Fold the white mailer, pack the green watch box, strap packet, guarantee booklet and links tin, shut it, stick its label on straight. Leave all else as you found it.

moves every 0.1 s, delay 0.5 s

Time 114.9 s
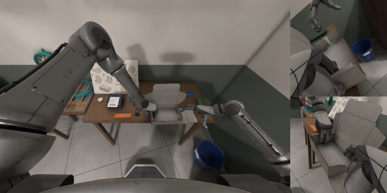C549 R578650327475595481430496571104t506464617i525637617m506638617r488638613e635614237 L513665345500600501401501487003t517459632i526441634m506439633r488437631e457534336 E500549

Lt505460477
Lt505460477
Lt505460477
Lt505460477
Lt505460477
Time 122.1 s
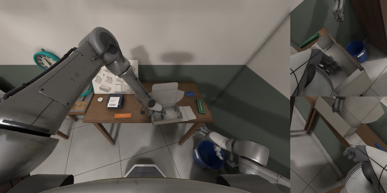C549 R597666295502600496458505591104t506464617i525637617m506638617r488638613e650577208 L521667346496600500400496500088t510502634i525396636m507399634r489396632e462538335 E500549

Lm500497502
hold
Lm500499503
Rt500502501i500501499
Rt502519511i500505497m500504500r500501500 L498507498m500500503
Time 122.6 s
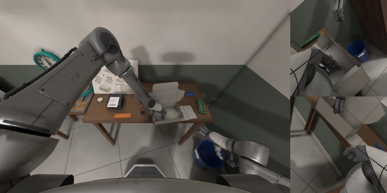C549 R597666295502600496458505591104t506464617i525637617m506638617r488638613e649577208 L521667346497600501400497499091t510502634i525396635m506393634r489396632e462537335 E500549

Rt508563520i502511493m499513500r499506499
Rt516604508i503512492m499521497r496509498 Lm500500502
Rt521615480i503512491m498523492r494514494 Lm500500502
Rt516582469m499513494r494512493 Lm500501502
Rt510544470i501504496
Rm500501500
Rt502507492 Lm500502502
R500497507498501499500t501503497r500501500
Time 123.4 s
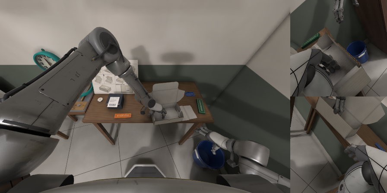C549 R597666295502600496458505591097t516539637i528649610m506656616r486646612e649577208 L522667346497600501400497499091t510502634i525396635m506394635r489396632e462537335 E500549

R501490526494503498500
R502484543492504497500
R502482550491504496500m500500499 Lm501503502
R500484550490505496500
R497486550491505497500
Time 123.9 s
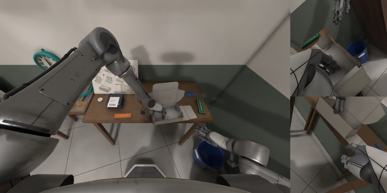C549 R597666295502600496458505591041t530603602i529655604m505666610r481656605e649577208 L522667346497600501400497499091t510502634i525396635m506394635r489396632e462538335 E500549

R493489550492506497500 Lm500503502
R490493551492506497500 Lm500504501
R488496550493506498500
R487499548494506498500 Lm500504501
R488502541495506498500
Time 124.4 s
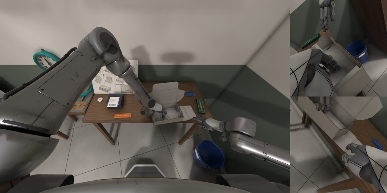C549 R598660314507598481465520591039t530605601i529655604m505665610r481657605e653576234 L522667346497600501400497499090t510502634i525396635m507395635r489396632e462537335 E500549

R490504532496505498500 Lm499504502
R493507522497504498500 Lm499505502
R495510512
R497510503500501500500
R499508497500502500500 Lm500506503
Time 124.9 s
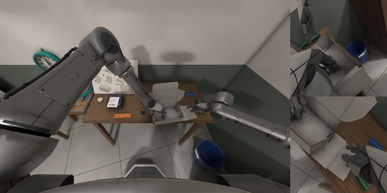C549 R593657341508593465477536590040t530605601i529655604m505666610r481657605e644590266 L522667345497600501400497499090t510502634i525396635m507395635r489396632e463537335 E500549

R500505493500503500500
R499502490501504500500
R499500487501505500500 Lm500506502
R498499486500505500500m500500501
R499500486499505500500m500499502
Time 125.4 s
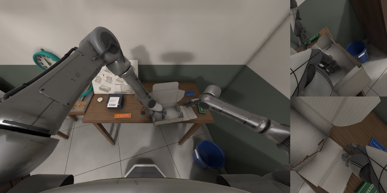C549 R590662349508591460482541590040t530605601i529655604m505666610r481657605e640595272 L522667345497600501400497500090t510502634i525396635m506395635r489396632e463537335 E500549

R499500486499505500500 Lm500507502
R499500486500505499500m500497503
R499500487500505499500
R499500489499504500500m499497503
R499500492499503500500
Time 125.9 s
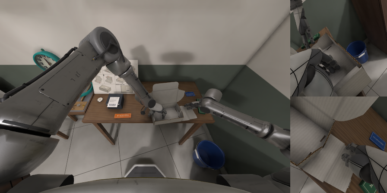C549 R590663343504592460490540591041t530605601i529655604m505668608r481657605e642595267 L522667345497600501400497500090t510502634i525396635m506395635r489396632e463537335 E500549

R499500495499502500500 Lm500507502
hold
Rm499497503 Lm500508502
hold
Rm500497504
